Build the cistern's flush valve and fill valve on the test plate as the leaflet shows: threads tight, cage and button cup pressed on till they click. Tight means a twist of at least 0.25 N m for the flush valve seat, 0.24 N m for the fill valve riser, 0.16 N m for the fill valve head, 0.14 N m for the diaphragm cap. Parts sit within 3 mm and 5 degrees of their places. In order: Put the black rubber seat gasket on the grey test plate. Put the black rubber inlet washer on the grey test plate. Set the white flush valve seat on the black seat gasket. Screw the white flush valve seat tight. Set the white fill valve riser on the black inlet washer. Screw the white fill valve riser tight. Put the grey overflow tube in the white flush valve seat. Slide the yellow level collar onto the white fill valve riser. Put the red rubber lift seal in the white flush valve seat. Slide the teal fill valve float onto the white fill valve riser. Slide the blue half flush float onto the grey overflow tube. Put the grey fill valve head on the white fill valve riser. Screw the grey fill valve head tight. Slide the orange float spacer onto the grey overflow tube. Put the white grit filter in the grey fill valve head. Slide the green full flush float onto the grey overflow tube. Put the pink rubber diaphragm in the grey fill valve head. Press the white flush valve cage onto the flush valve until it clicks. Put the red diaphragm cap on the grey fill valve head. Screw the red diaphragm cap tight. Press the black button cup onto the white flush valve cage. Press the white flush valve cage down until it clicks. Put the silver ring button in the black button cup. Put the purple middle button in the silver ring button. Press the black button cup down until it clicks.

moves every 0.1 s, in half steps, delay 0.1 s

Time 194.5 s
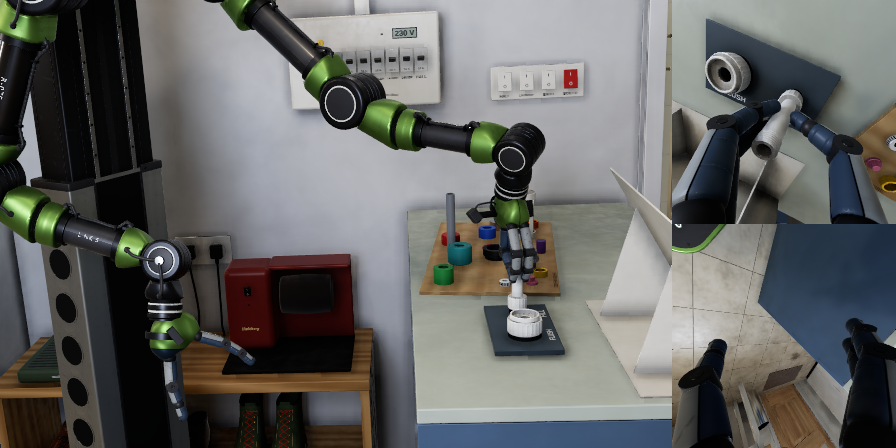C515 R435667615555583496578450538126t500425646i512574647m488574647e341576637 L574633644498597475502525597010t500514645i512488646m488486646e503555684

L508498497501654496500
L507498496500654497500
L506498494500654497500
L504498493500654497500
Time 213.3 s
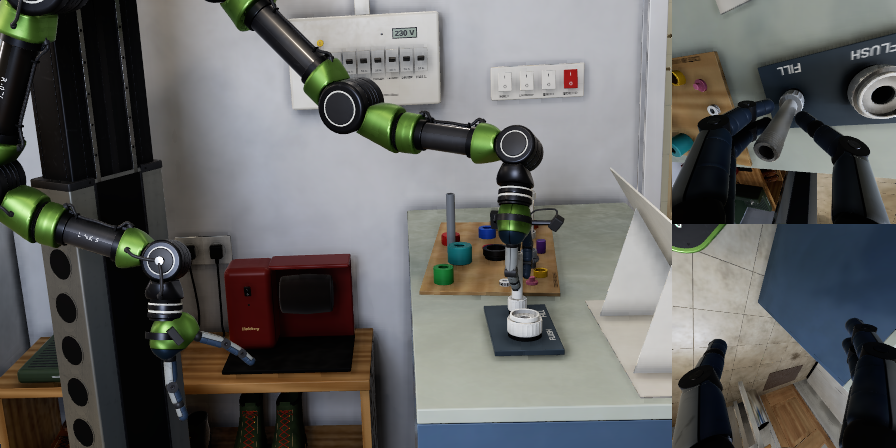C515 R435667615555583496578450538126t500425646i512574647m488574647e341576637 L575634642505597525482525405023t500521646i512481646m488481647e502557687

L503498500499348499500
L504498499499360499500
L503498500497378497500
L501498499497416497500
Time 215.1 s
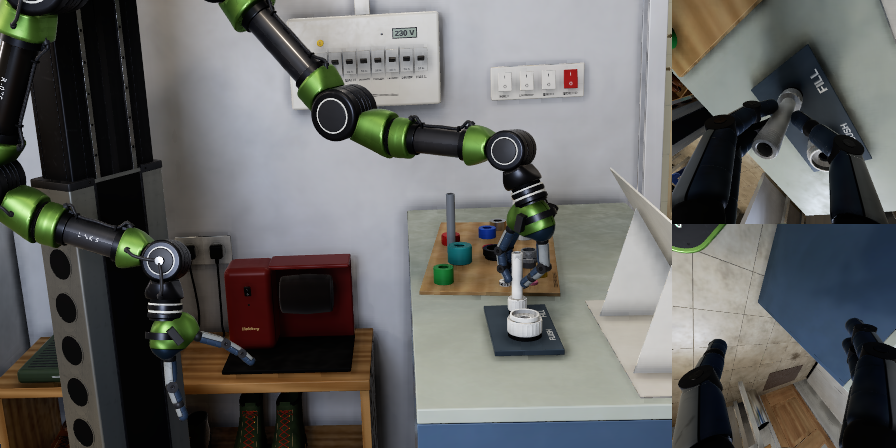C515 R435667615555583496578450538126t500425646i512574647m488574647e341576637 L575634642484597518564524427011t500515645i512486647m488488646e499560688

L496498499500576500500i500511496m500510496
L493496499500606500500
L493496499500628500500
L492498500499642501500
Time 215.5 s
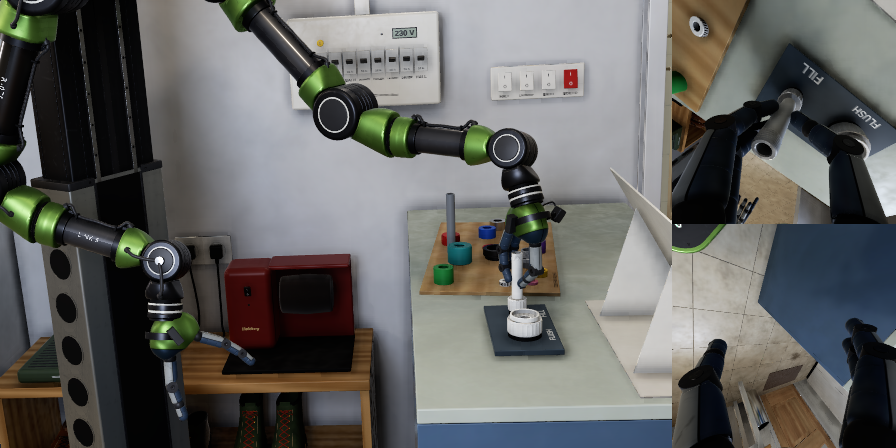C515 R435667614555583496578450538126t500425646i512574647m488574647e341576637 L574634642494597524524525406010t500514645i512486646m488488646e500559688

L493498501499650501500
L492496503499654501500
L493496504499654501500
L493496504499654501500
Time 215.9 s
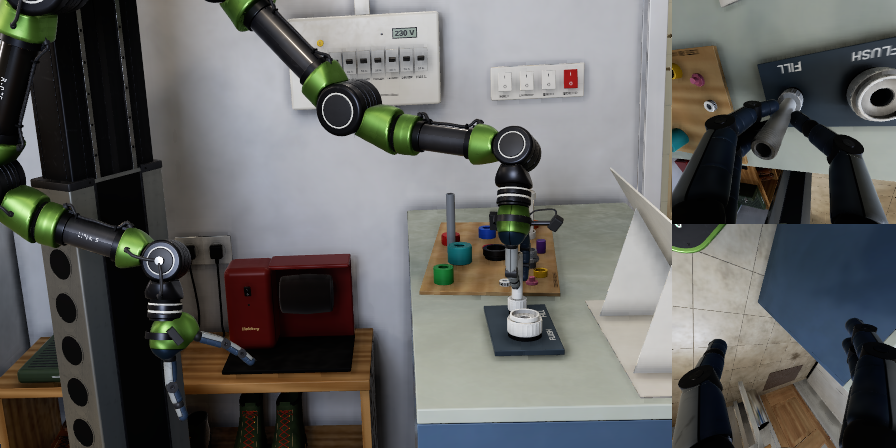C515 R435667615555583496578450538126t500425646i512574647m488574647e341576637 L574634642516597520440525424010t500514645i512486646m488488646e502557687

L496498504499652501500
L497496506500652503500
L497496506500652503500
L499496507501654501500
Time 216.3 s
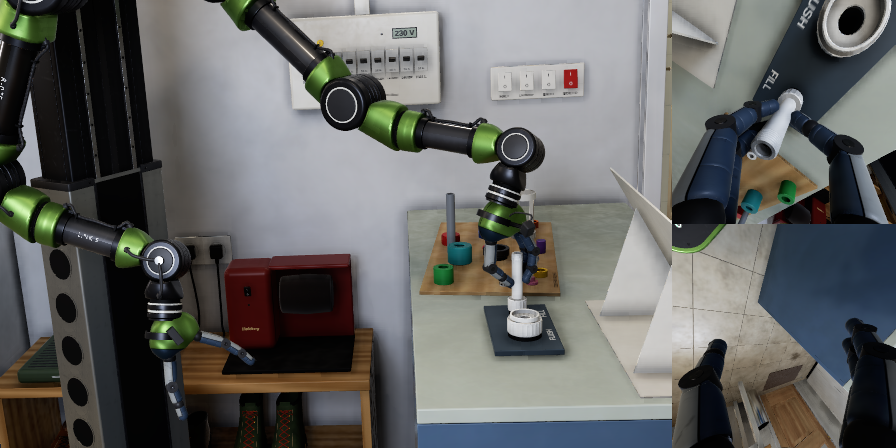C515 R435667615555583496578450538126t500425646i512574647m488574647e341576637 L573634643524597504405525482010t500514645i512486646m488488646e504554685

L500496506501654501500
L500496506501654501500
L501496504501654501500
L503496503501654499500
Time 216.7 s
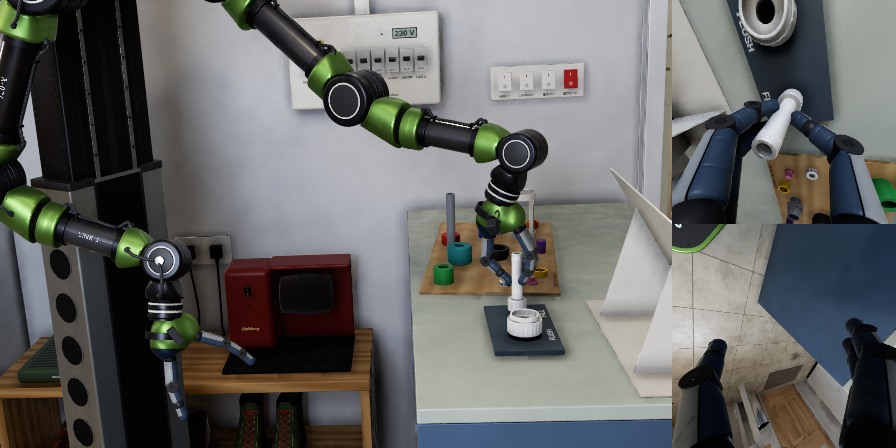C515 R435667615555583496578450538126t500425646i512574647m488574647e341576637 L574634643517597483429525566010t500515645i512487646m488489646e505553684

L503498503501654499500
L504498501501654499500
L504498501501654499500
L504498499503654497500
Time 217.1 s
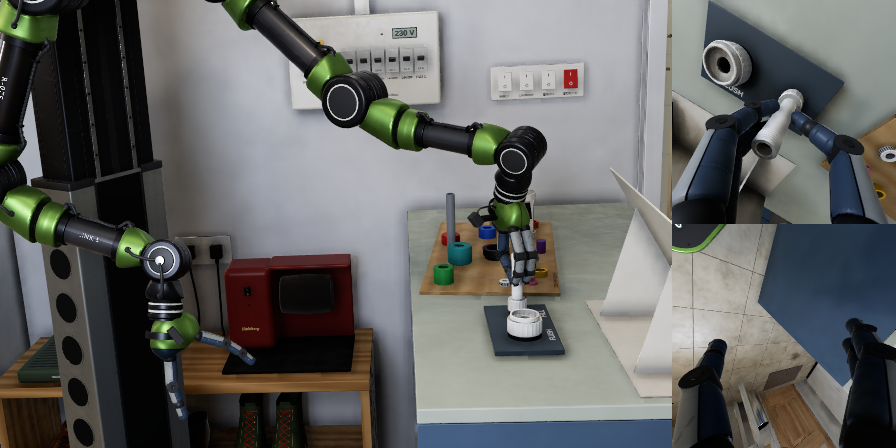C515 R435667615555583496578450538126t500425646i512574647m488574647e341576637 L575634643499597475500525597010t500515645i512487646m488489646e504554684

L503498497501652496500
L503496497501642496500
L503496497501622496500
L501496499500584497500
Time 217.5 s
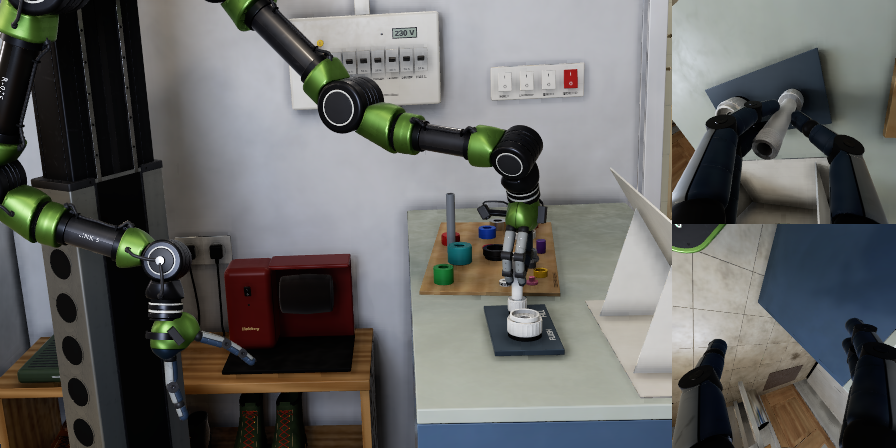C515 R435667615555583496578450538126t500425646i512574647m488574647e341576637 L575634643484597481560525576010t500515645i512487646m488489646e501556685

L499496499500548497500
hold
hold
hold
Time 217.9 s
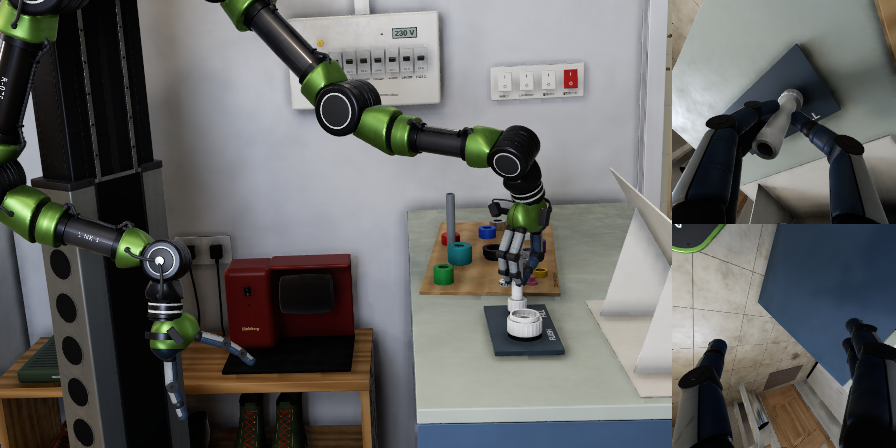C515 R435667615555583496578450538126t500425646i512574647m488574647e341576637 L575634643481597485574524562010t500515645i512487646m488489646e501557685

hold
Lt500490496i500508497m500506498
L497496500499498499500t500497499i500503499m500502499
L497496500499490499500t500501500i500499500m500499500
L496498501500480497500t500502500i500498500m500498500
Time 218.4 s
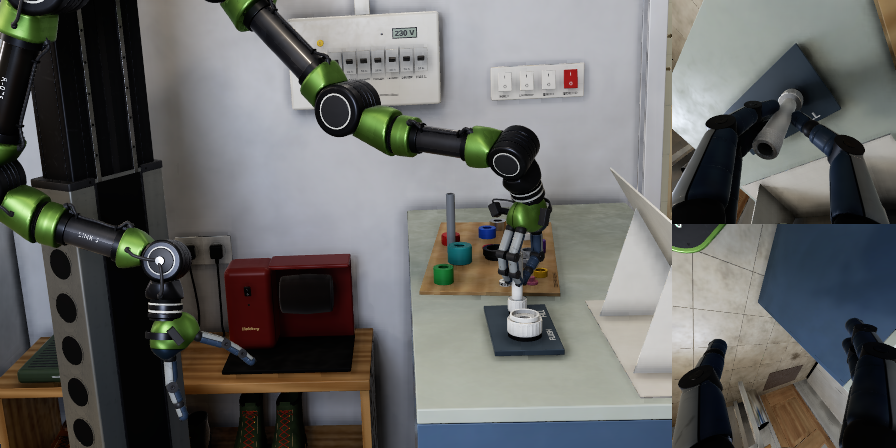C515 R435667615555583496578450538126t500425646i512574647m488574647e341576637 L575634643481597484573524564013t500517645i512486647m488488646e500558685

L494500503496460487500t500503500i500496500m500496500
L493502504494440475500t500504500i500495500m500496500
L490508504494420463500t500513500i500488500m500485500
L487514501497408455500i500488500
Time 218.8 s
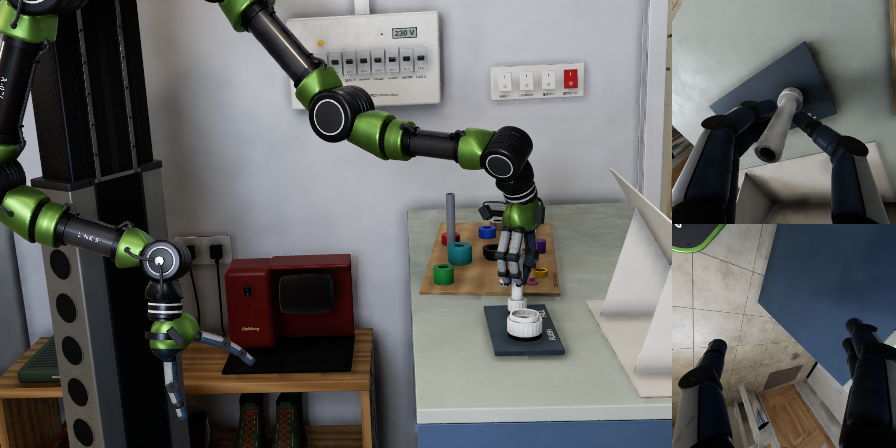C515 R435667615555583496578450538126t500425646i512574647m488574647e341576637 L574635643500598479552518584028t500525645i512478647m488480647e495563687

L487522499501408450500t500508500
L489528500505418449500
L493532499508442452500
L493536499510466456500m500499500
